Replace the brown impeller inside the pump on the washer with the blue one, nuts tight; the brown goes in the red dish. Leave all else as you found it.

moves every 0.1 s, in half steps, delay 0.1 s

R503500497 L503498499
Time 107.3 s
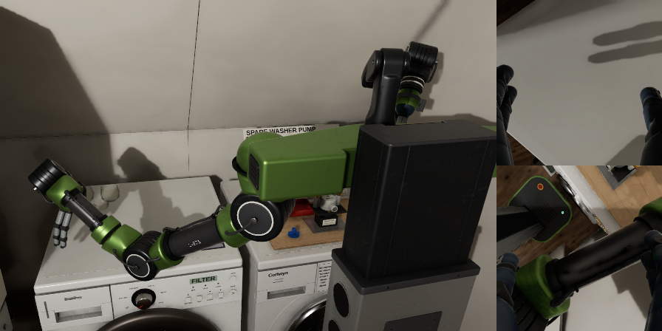C523 R605593513489599506535498593126t500425646i512574647m488574647e617614563 L374672519496599509536493593126t500575645i512426647m488426647e440660470

B495501497
B482503491
B467506483
R506496485 B456508477
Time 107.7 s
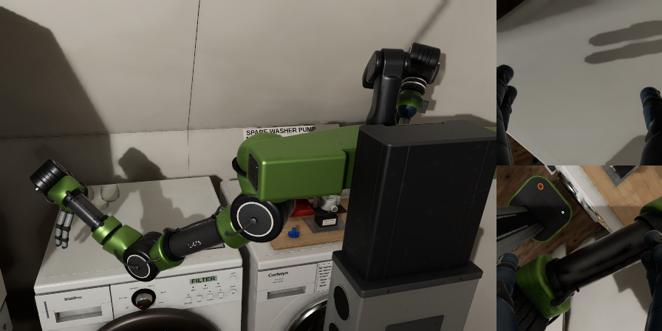C523 R607593506490599506538498592126t500425646i512574647m488574647e621613555 L377673518496600509538493592126t500575645i512426647m488426647e441660466

B450509475
B452508476
B462507481
B478504488
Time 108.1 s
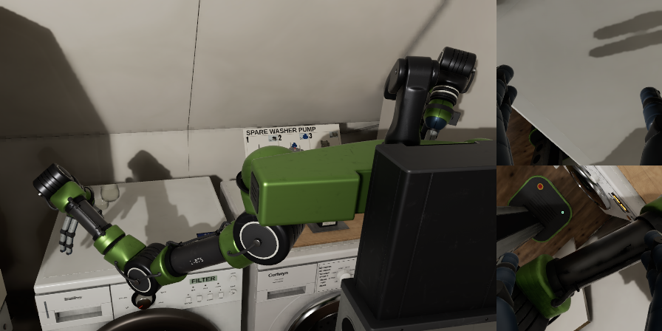C523 R614592480490599508544497590126t500425646i512574647m488574647e630614531 L384671509497599510544492589126t500575645i512426647m488426647e445660455

hold
hold
hold
hold
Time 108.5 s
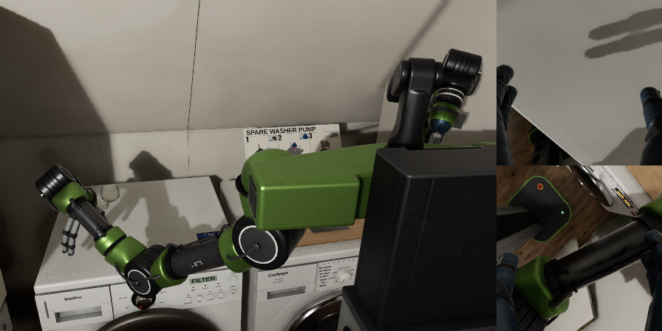C523 R614593481490599507545498589126t500425646i512574647m488574647e631614528 L385673511497600509545493589126t500575645i512426647m488426647e445660454

hold
hold
hold
hold
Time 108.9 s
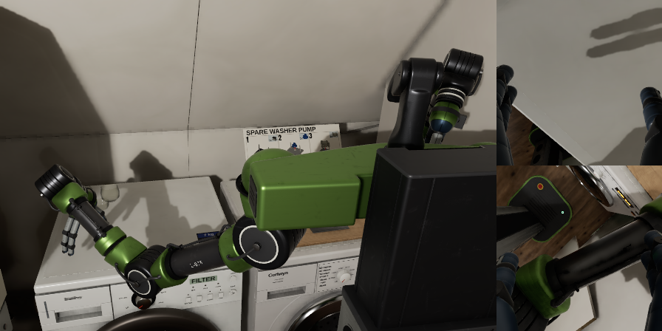C523 R614592479490599508545498589126t500425646i512574647m488574647e631614528 L385672509497599510545493589126t500575645i512426647m488426647e445660454

hold
hold
hold
hold
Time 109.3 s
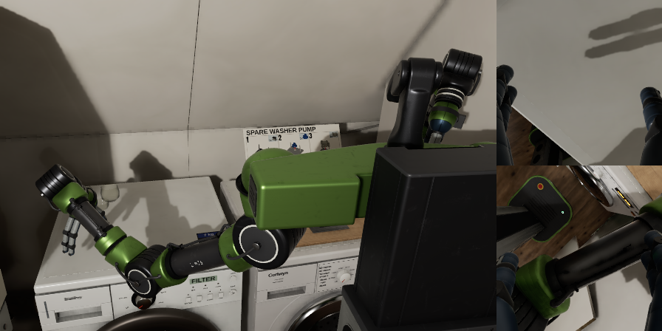C523 R614593480490599507545498589126t500425646i512574647m488574647e631614528 L385672510497599510545493589126t500575645i512426647m488426647e445660454

hold
hold
R503498499 L503494499
R503492497e498496499 L503488499e499490502
R503484497e498486499 L503480499e499482502
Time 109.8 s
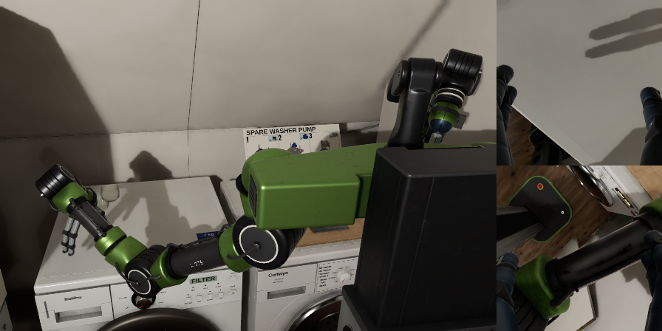C523 R614592480490599507545498589126t500425646i512574647m488574647e631613528 L385672510497599510545493589126t500575645i512426647m488426647e445660454

R503474497e498478499 L503472499e499472502
R503466497e498470499 L503464499e502464501
R503456497e497462501 L503456499e500456500
R503448499e497452501 L502448496e499448502
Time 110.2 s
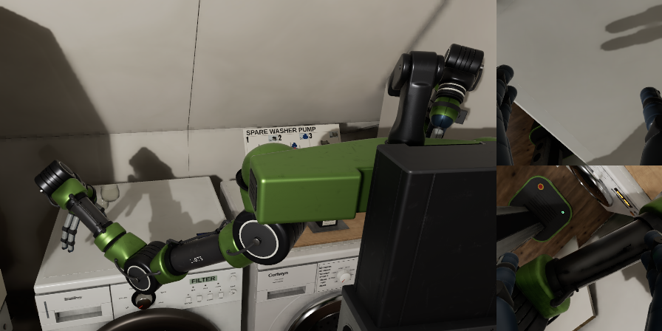C523 R614588480490599507545498589126t500425646i512574647m488574647e631608528 L385668510497599510545493589126t500575645i512426647m488426647e445655454

R503440499e497444501 L502440496e499444502
R503434499e497436501 L502430496e497438503
R503434497e497438501 L503430499e497438503
R503436497e497440501 L503432499e498440504
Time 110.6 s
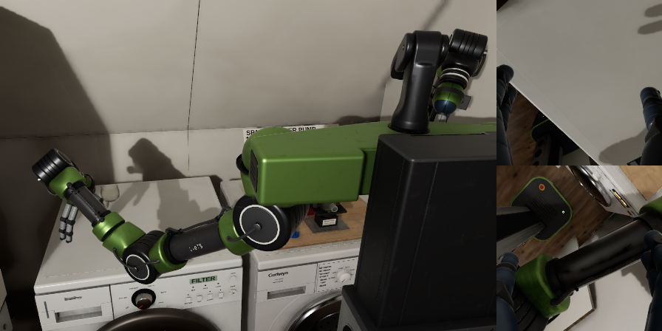C523 R614579480490599507545498589126t500425646i512574647m488574647e631598529 L385658510497599510545493589126t500575645i512426647m488426647e445646454

R503444497e497448501 L503442499e499444502
R503446497e497450501 L503444499e501444503
R503446497e497450501 L503444499e502444501
R503444497e497448501 L503442499e501442503
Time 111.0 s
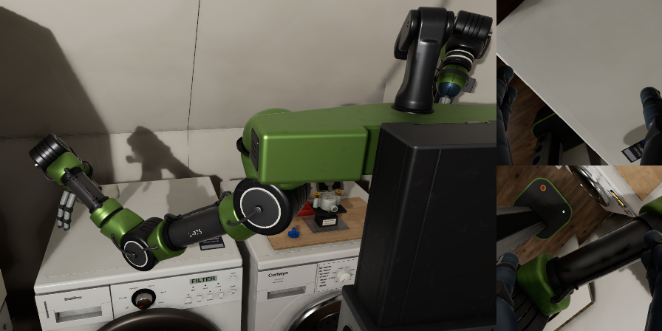C523 R614569480490599507545498589126t500425646i512574647m488574647e631589529 L385649510497599510545493589126t500575645i512426647m488426647e445637454

R503442497e497446501 L503440497e499442502
R503444497e496448500 L503442497e499444502
R503446497e496450500 L503442497e499444502
R503448499e496452500 L503444499e499444502
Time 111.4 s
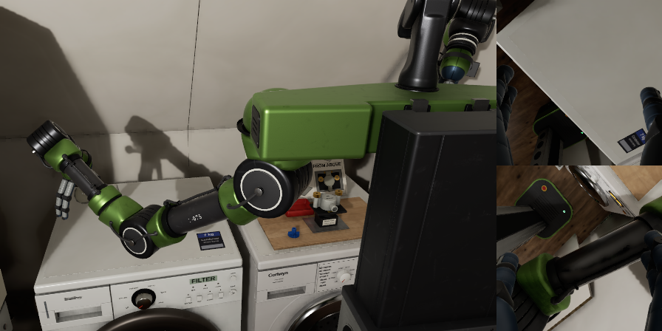C523 R614560480490599507545498589126t500425646i512574647m488574647e631580529 L385640510497599510545493589126t500575645i512426647m488426647e445628454

R503444499e497448501 L503442499e499442502
R503444499e497448501 L503442499e499442502
R503444497e498446499 L503442499e499442502
R503444497e498448499 L503442497e499444502
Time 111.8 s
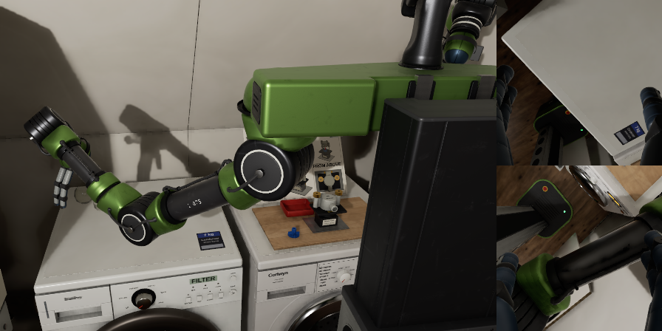C523 R614552480490599507545498589126t500425646i512574647m488574647e631572529 L385631510497599510545493589126t500575645i512426647m488426647e445619454

R503444497e498448499 L503442497e499444502
R503444497e497450501 L503442497e499444502
R503446497e497450501 L501444498e499444502
R503446497e497450501 L501444498e499444502
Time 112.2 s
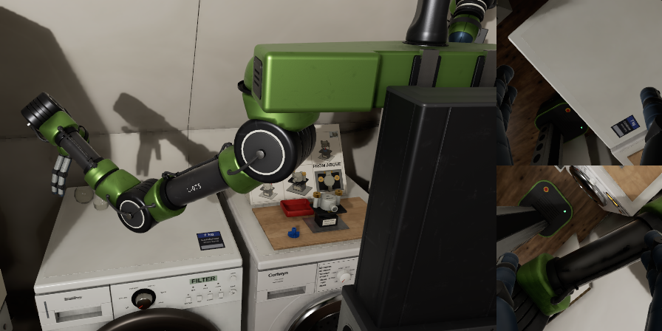C523 R614543480490599507545498589126t500425646i512574647m488574647e631563529 L385623510497599510545493589126t500575645i512426647m488426647e445611454

R503446497e497450501 L503444499e499444502
R503446497e497450501 L503444497e501444503
R503444497e497448501 L503440497e501442503
R503444497e497448501 L503442497e501442503
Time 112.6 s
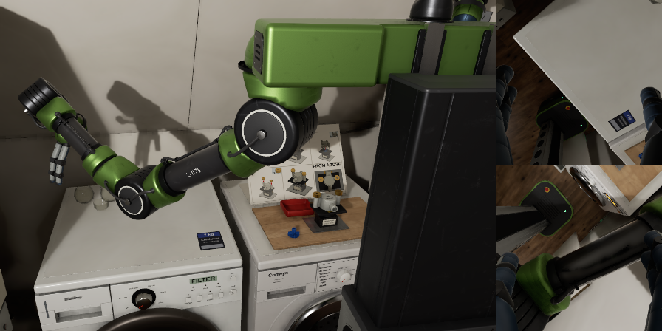C523 R614534480490599507545498589126t500425646i512574647m488574647e631554529 L385614510497599510545493589126t500575645i512426647m488426647e445602454

R503442497e497446501 L503440497e499440502
R503442497e497446501 L503440499e499440502
R503444497e497448501 L503442499e499442502
R503444497e497448501 L503442499e499442502
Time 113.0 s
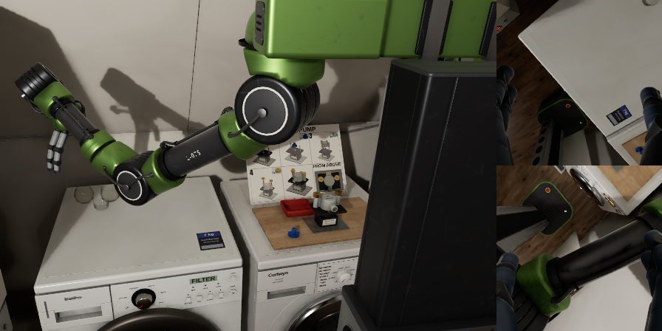C523 R614525480490599507545498589126t500425646i512574647m488574647e631545529 L385605510497599510545493589126t500575645i512426647m488426647e445593454

R503444497e497448501 L503442497e499442502
R503442497e497446501 L503438497e499440502
R503440497e497446501 L503438497e499440502
R503442497e497446501 L503438497e499440502
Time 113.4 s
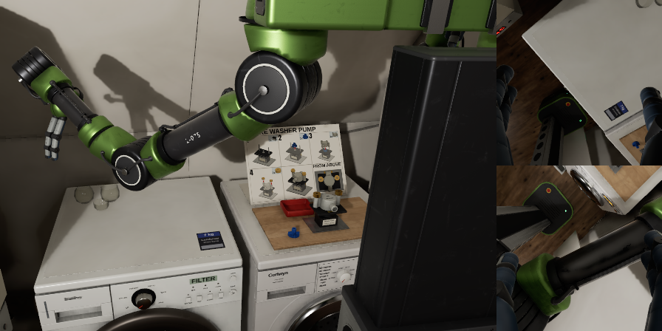C523 R614516480490599507545498589126t500425646i512574647m488574647e631536529 L385596510497599510545493589126t500575645i512426647m488426647e445584454

R503444497e497448501 L503440499e499442502
R503446497e498450499 L503444499e501444503
R505446498e498450499 L503444499e501444503
R505444498e498448499 L503442497e501442503
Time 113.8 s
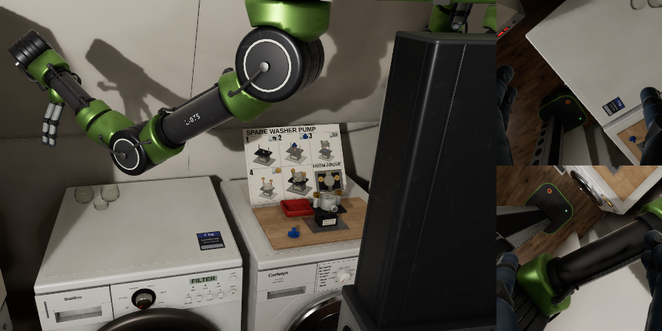C523 R614508480490599507545498589126t500425646i512574647m488574647e631527529 L385587510497599510545493589126t500575645i512426647m488426647e445575454

R503446497e498450499 L503444497e502442501
R503450497e496456498 L503448497e502444501
R503458497e496464498 L503456497e502452501
R503468497e496472498 L503466497e502462501
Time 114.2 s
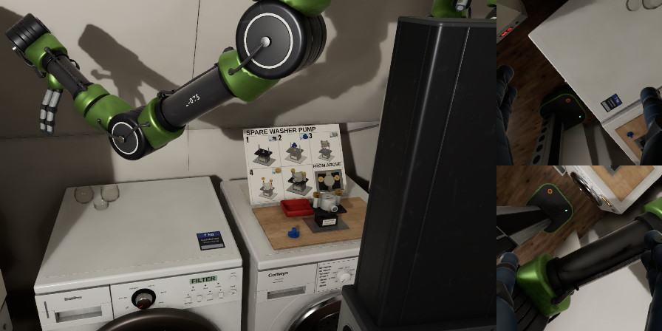C523 R614499480490599507545498589126t500425646i512574647m488574647e631520528 L385579510497599510545493589126t500575645i512426647m488426647e445567454

R503476497 L503476499e501474503
L503484499
hold
hold
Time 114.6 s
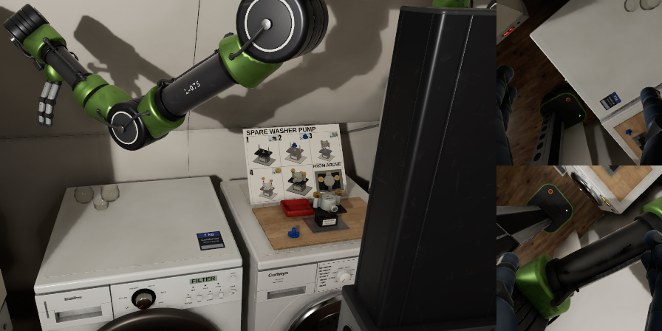C523 R614496480490599507545498589126t500425646i512574647m488574647e631517528 L385576510497599510545493589126t500575645i512426647m488426647e445564454

hold
hold
R505510493482508501500t500506500i500494500m500494500
R504524491461516501500t500512500i500488500m500488500
R503540486431524500500t500511500i500489500m500489500
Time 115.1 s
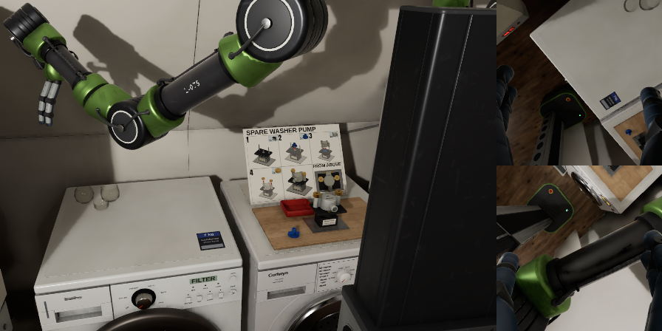C523 R614496479490599503547502588123t500429646i512570647m488570647e632521528 L385575510497599510545493589126t500575645i512426647m488426647e445564454

R502548484408530497500t500511499i500490499m500490499
R502546484390532494500t500511500i500489500m500489500
R502538486383530491500t500511500i500489500m500489500
R502526496380522487500t500512500i500488500m500488500
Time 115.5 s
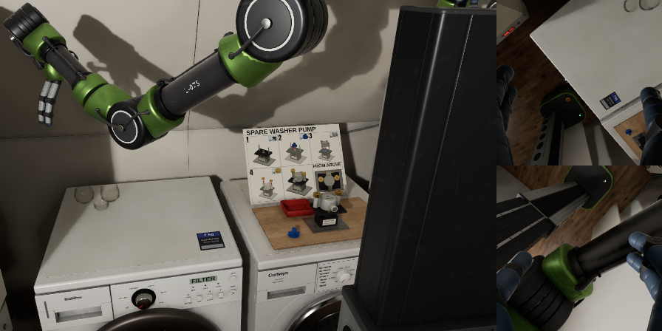C523 R613503476489590457560541569094t500444646i512555647m488555647e632550520 L385575510497599510545493589126t500575645i512426647m488426647e445564454

R500518511379514485500t500511500i500489500m500489500
R501514535378500480500t500511500i500489500m500489500
R501514561379488478500t500511500i500488500m500488500
R498522590384474476500t500512500i500488500m500488500
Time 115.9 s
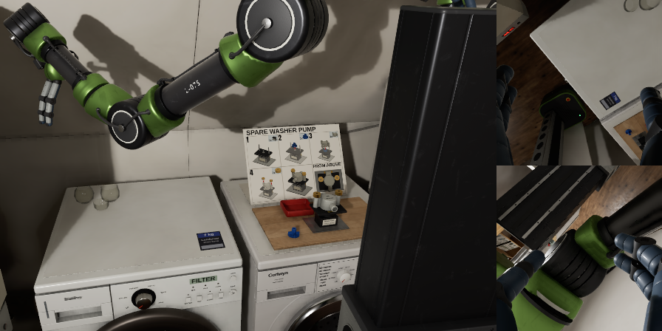C523 R613505478491544411569568526066t500458646i512541647m488541647e628576501 L385575510497599510545493589126t500575645i512426647m488426647e445564454

R495534612389460476500t500512500i500488500m500488500
R484552629396444479500t500505499i500496499m500496499
R472568638401430483500t500520494i500484496m500484496
R457584636408420486500t500504499i500497499m500497499
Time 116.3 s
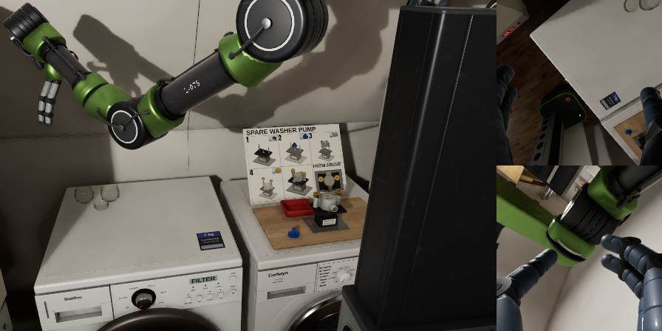C523 R612509496515484402575566501042t500470645i512530646m488530646e620589485 L385575510497599510545493589126t500575645i512426647m488426647e445564454

R448596628413412490500t500517495i500486497m500486497
R442608610416410494500t500494503i500503502m500503502
R442614593415410497500
R454616576411414496500
